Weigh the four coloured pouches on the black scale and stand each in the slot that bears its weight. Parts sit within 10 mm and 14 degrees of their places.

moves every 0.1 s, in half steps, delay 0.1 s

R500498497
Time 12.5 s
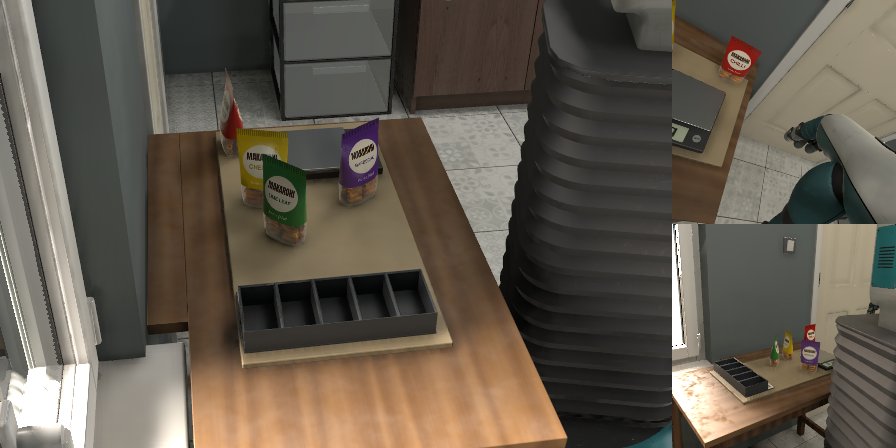C537 R543676669500600500401500511096t515488623i521606624m504606625r487607622l472604602e614587719

B499500503
B498500512
B496500524
B493501536
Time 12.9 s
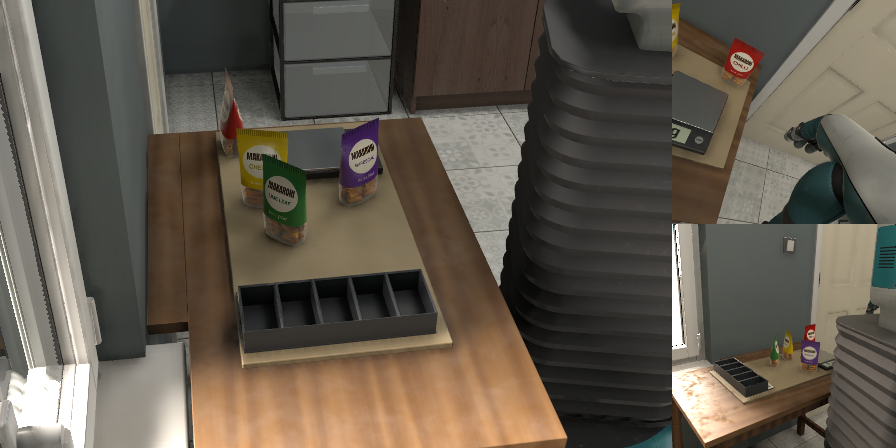C537 R542676667500600500400500509096t515488623i521606624m504606625r487607622l472604602e613587719

B491501547
B489500557
B488500566
B486501572
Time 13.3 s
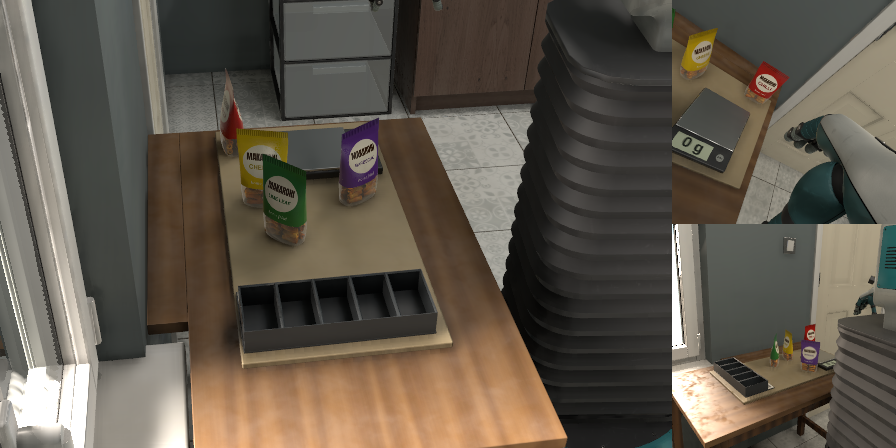C537 R536676653500600500400500494096t515488623i521606624m504606625r487607622l472604602e600587715

B485501577
B485500580
B485500581
B485500579
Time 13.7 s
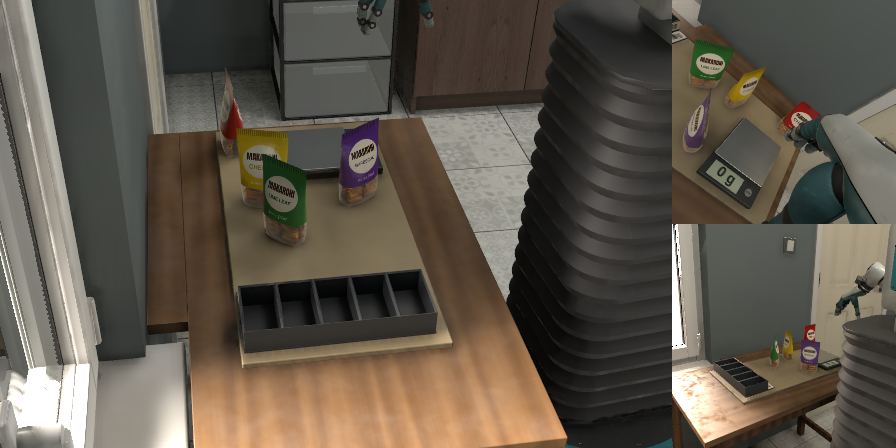C537 R531676630500600500404500472096t515488623i521606624m504606625r487607622l472604602e580587705

B486500576
B487500571
B488501565
B489501555
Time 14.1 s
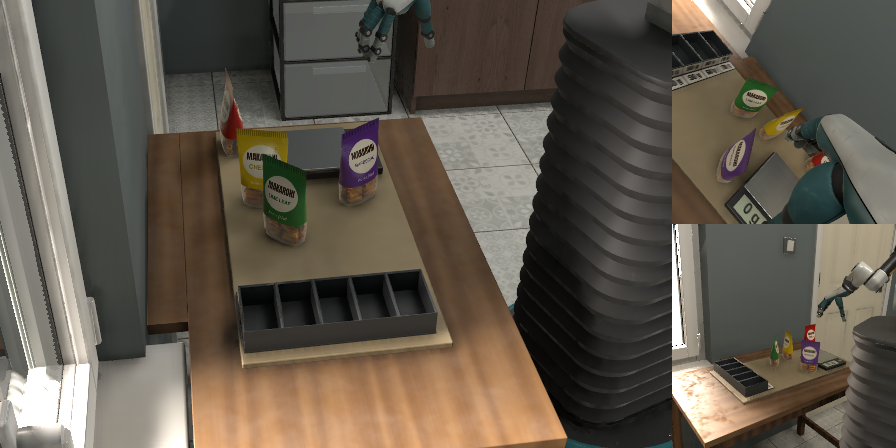C537 R532676607500600500412500452096t515488623i521606624m504606625r487607622l472604602e563587691

B491500545
B493500535
B496500523
B498500511
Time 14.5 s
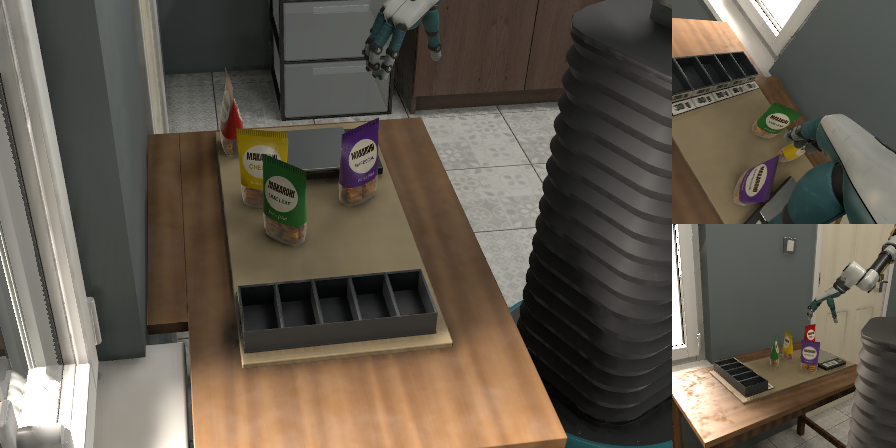C537 R534676595500600500419500441096t515488623i521606624m504606625r487607622l472604602e554587680

hold
hold
hold
hold
R502498499
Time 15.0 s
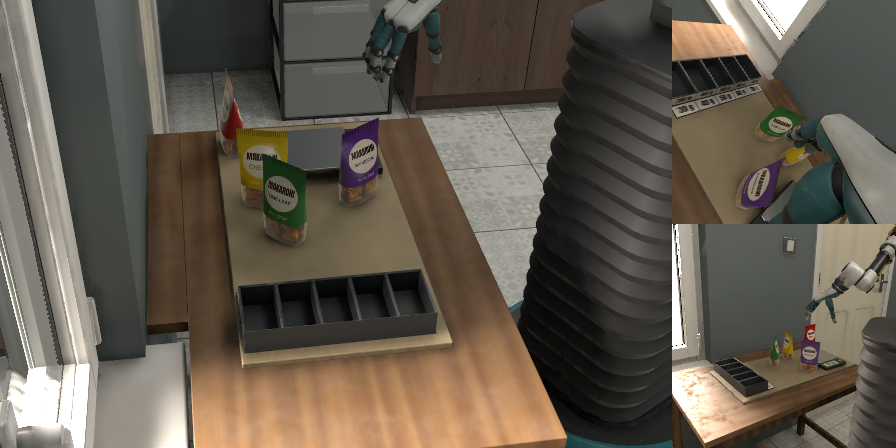C537 R534676594500600500420500441096t515488623i521606624m504606625r487607622l472604602e552587679

R498498501
R495498504503498500500
R493500508506496501500
R490502510506494501500
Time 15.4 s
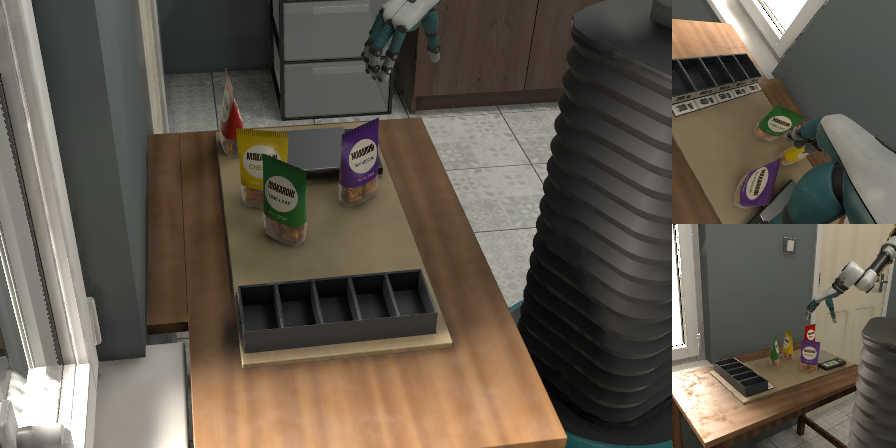C537 R534676595500600501420501440096t515488623i521606624m504606625r487607622l472604602e553588680

R487502512507492500500
R486502515507490500500
R486502518508488501500
R484504519507486500500
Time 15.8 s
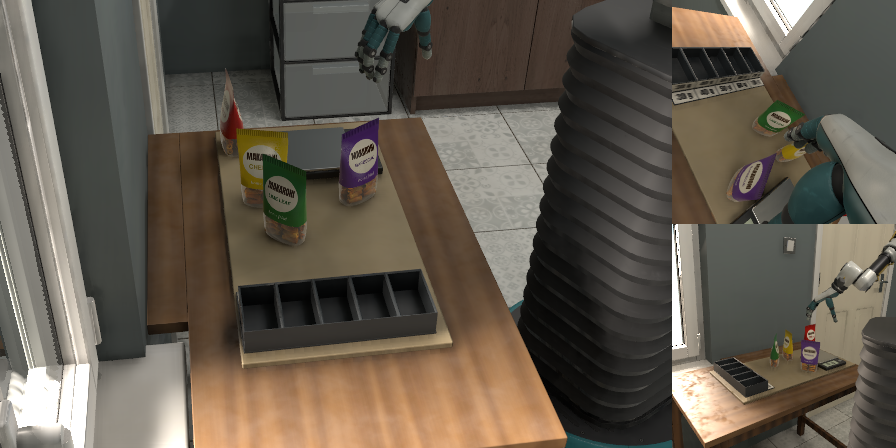C537 R531677598500600505424504435096t515488623i521606624m504606625r487607622l472604602e555590683

R484506519509484498500
R486506518508482497500
R486506515506480498500
R488506514503478498500
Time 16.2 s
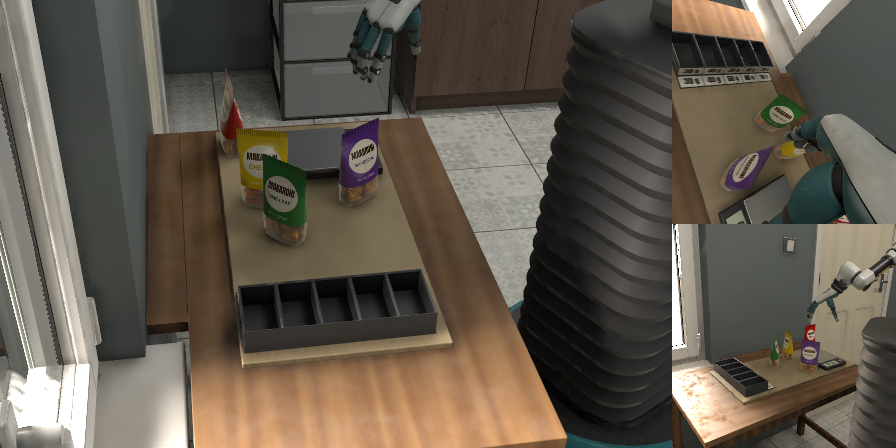C537 R528679602501599511432508427096t515488623i521606624m504606625r487607622l472604602e558596688

R488508511502474499500
R492510509499472498500
R492508503497472500500
R494508499493472500500
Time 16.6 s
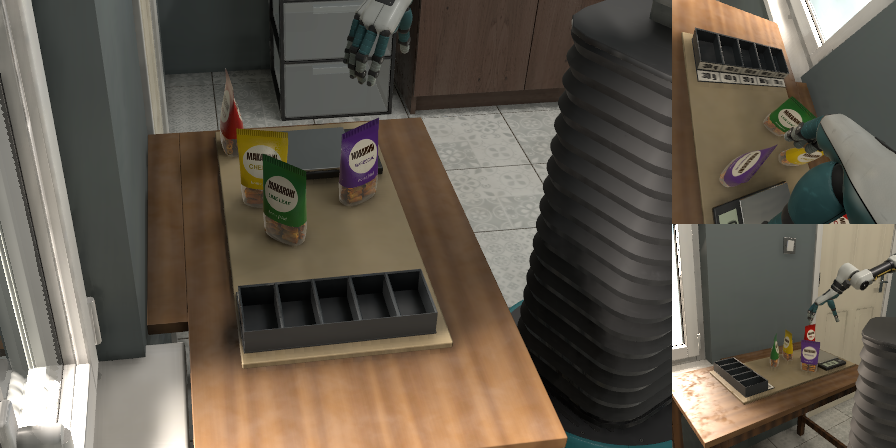C537 R525681605500599511445509417096t515488623i521606624m504606625r487607622l472604602e562604692

R495508494491470502500
R497508490490468503500e519552508
R498504484489468506500e515542504
R499504478485470506500e520554503
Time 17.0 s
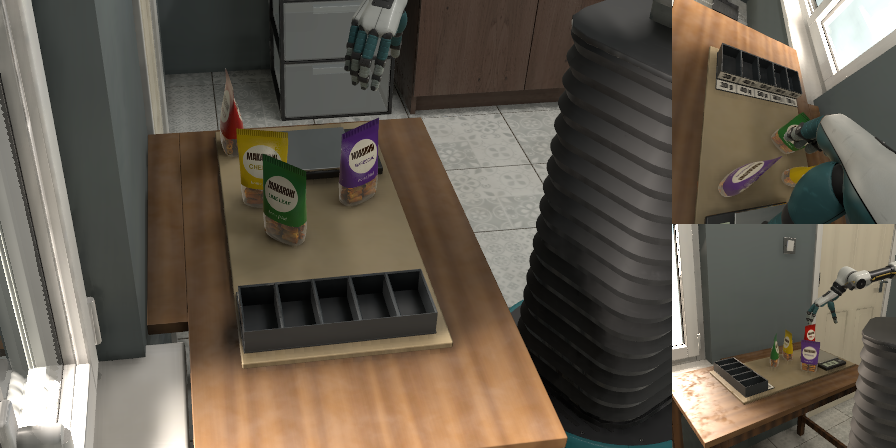C537 R524682604498600506461504408096t515488623i521606624m504606625r487607622l472604602e566614695

R498502477483472508500e517548500
R499500476482474509500e516546498
R499498476482476509500e511542494
R501498474483478510500e511538494
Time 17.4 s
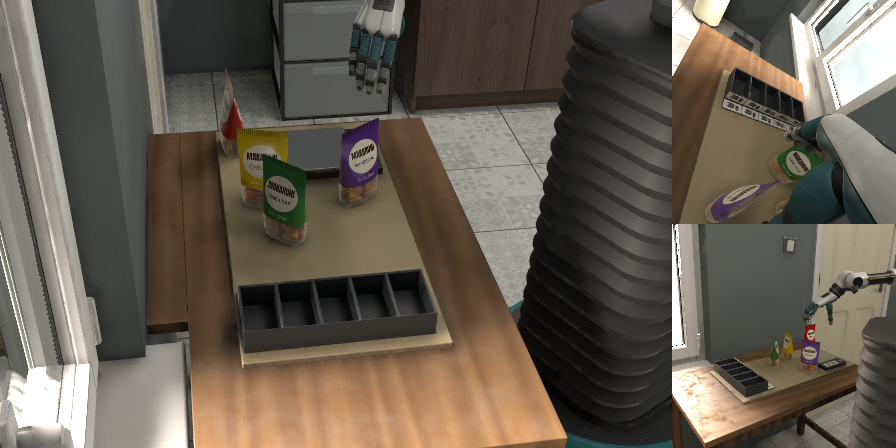C537 R524683599493599492482491402096t515488623i521606624m504606625r487607622l472604602e570624695

R500496473483480510500e508534494
R501496474484482509500e505528494
R500494477487486510500
R500494480489488508500
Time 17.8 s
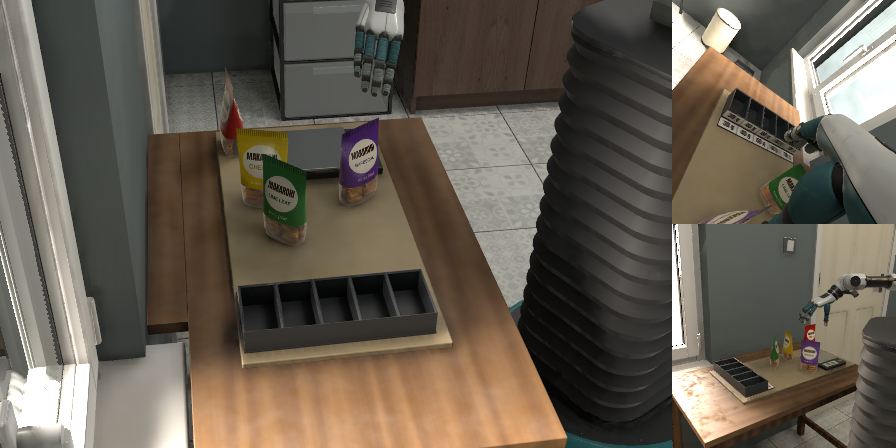C537 R523683594488597480496479402096t515488623i521606624m504606625r487607622l472604602e572632694

R500494483490492507500
R500496487494494505500
R501496492497496502500
hold
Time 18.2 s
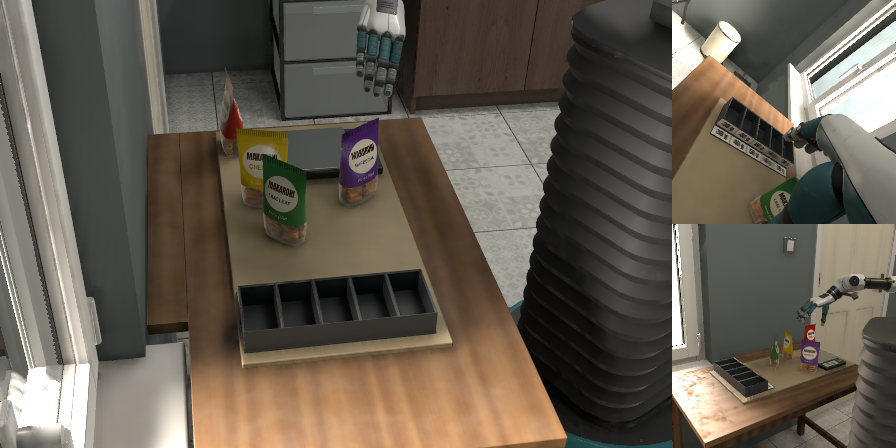C537 R523682592485595474502474404096t515488623i521606624m504606625r487607622l472604602e573636693

hold
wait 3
R504496495
hold
hold
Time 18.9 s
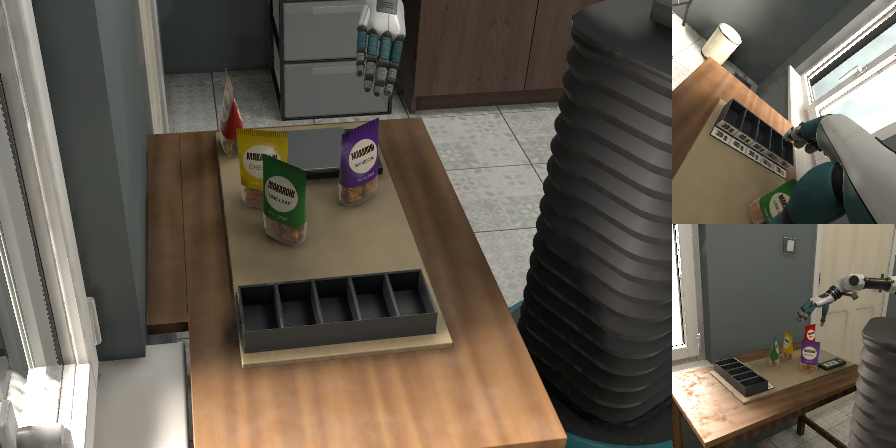C537 R523682591485595473503473404096t515488623i521606624m504606625r487607622l472604602e573637692

hold
hold
R497500500501498502500
R489506506505496506500
R480514513510492510500
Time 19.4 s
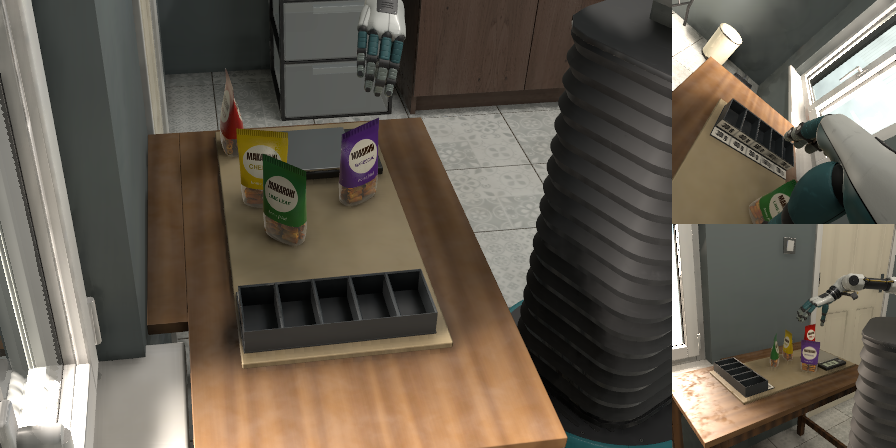C537 R523682591485595473504474404096t515488623i521606624m504606625r487607622l472604602e573637692

R473522518514488512500
R468528521517482512500
R470534523520476513500
R474536519520470513500
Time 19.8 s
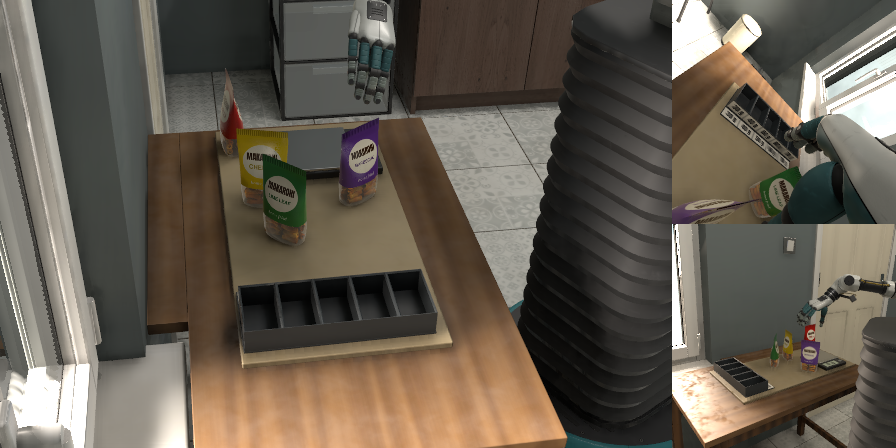C537 R517687596479596481515484402096t515488623i521606624m504606625r487607622l472604602e574644688

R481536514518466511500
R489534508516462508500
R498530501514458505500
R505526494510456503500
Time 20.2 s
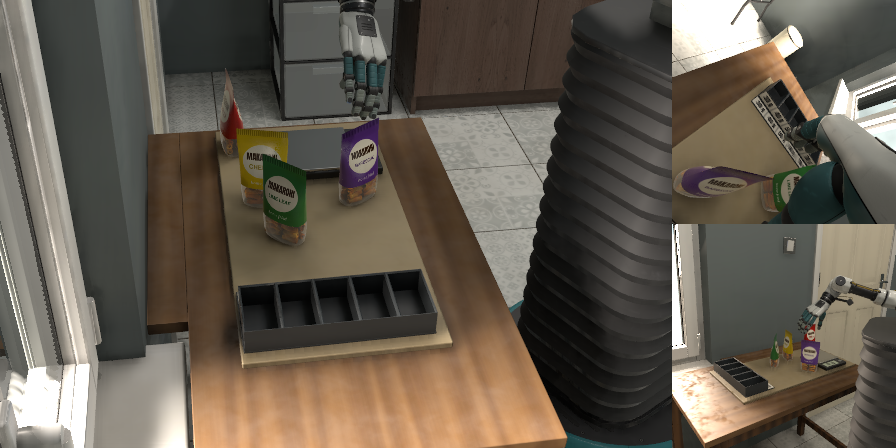C537 R513695599477596486539496408096t515488623i521606624m504606625r487607622l472604602e573655678

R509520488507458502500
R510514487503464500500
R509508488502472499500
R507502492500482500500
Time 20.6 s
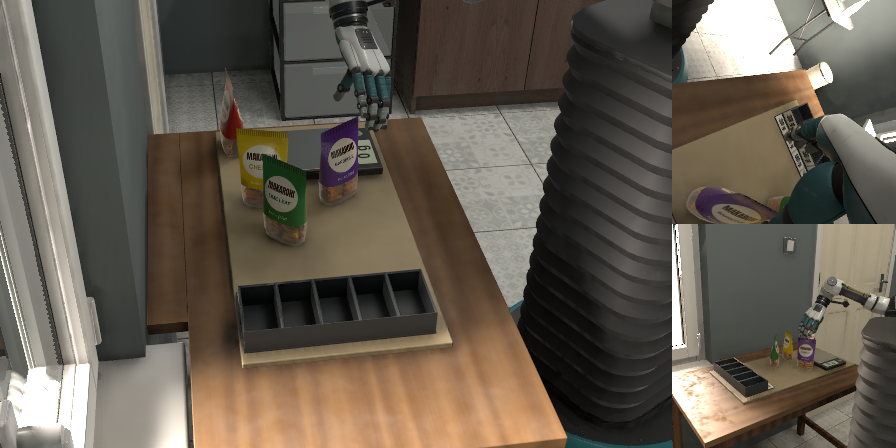C537 R515699597480597484562500422096t515488623i521606624m504606625r487607622l472604602e571663666

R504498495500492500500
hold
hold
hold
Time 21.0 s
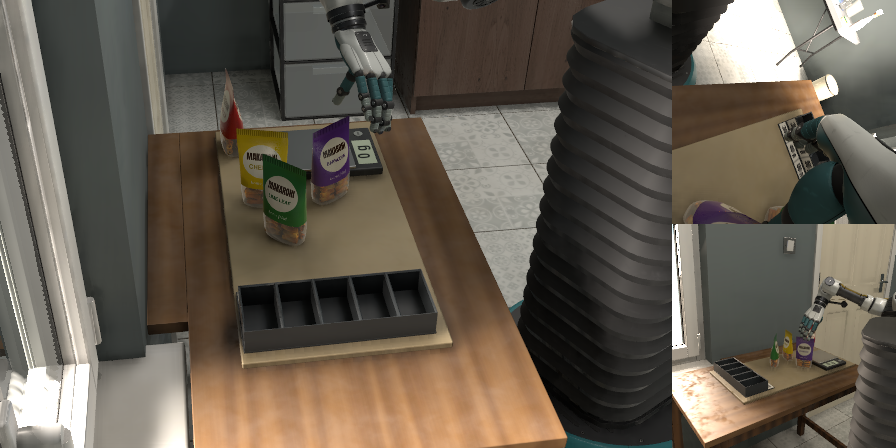C537 R515700596481597483567500425096t515488623i521606624m504606625r487607622l472604602e571664662

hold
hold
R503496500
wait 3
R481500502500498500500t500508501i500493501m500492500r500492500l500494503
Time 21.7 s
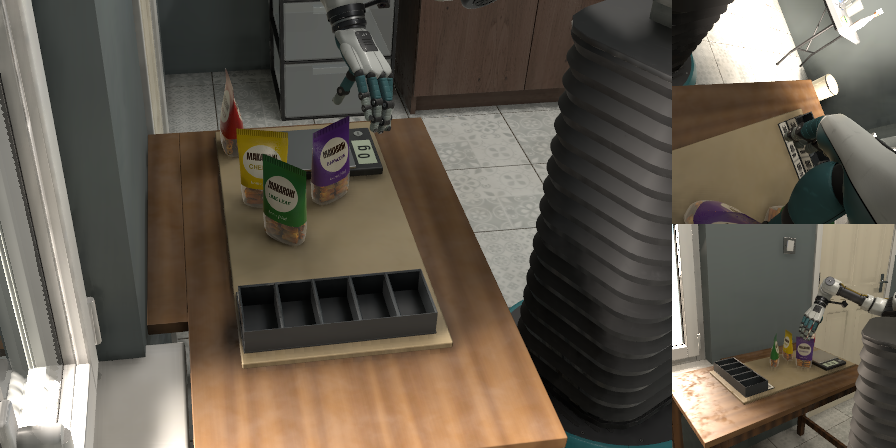C537 R515699596481597483566500425096t515488623i521606624m504606625r487607622l472604602e571664663

R460506503500494500500t500511501i500488501m500488500r500488500l500491505
R442510503500492500500t500513501i500486501m500488500r500488500
R442518503501492502500t500512500i500489500m500488500r500488500l501494503
R460532503t500512500i500489500m500488500r500488500l501491503
